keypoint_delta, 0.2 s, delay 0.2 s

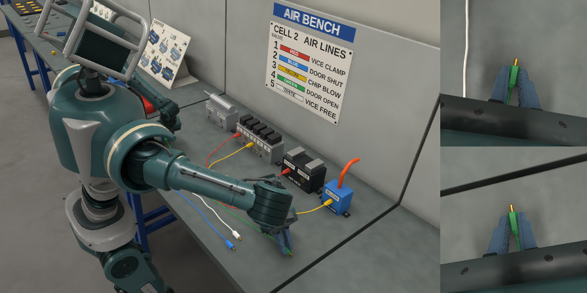R 204 915 747, 28 88 -39, -81 0 -59, 14. L -241 921 1358, -21 89 41, 89 0 46, 14. Base. Camera 943, 0 58 81, 100 0 0

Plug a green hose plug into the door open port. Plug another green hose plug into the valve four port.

R478452545505500515534500524 L499468506511501497533501518 B500500500
